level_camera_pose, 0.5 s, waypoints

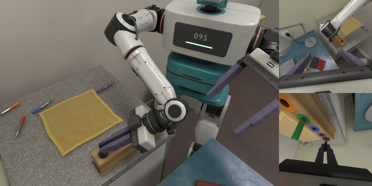R -110 539 340, -82 57 -7, 9 0 -100, 12. L 230 392 359, -59 79 -15, -24 0 97, 128. Base. Camera 1517, 0 68 74, 100 0 0
R473635335418557493509500400012 L557598340441579485476500597128 B500500500

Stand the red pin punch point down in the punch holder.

R473634335419558493508499400025 L557598340441579485475500597128
